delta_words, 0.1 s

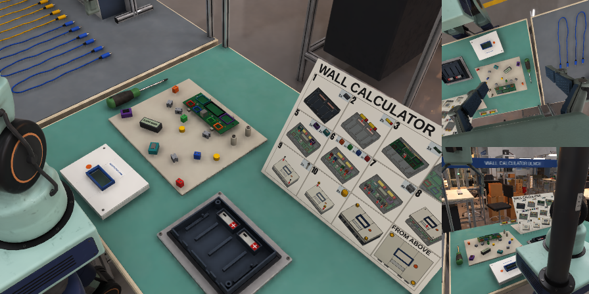R -302 420 815, 0 100 0, -65 0 76, 138. Base. Camera 790, 0 73 68, 100 0 0

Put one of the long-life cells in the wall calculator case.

R right 21 down 10 away 3 close 40 B500500500
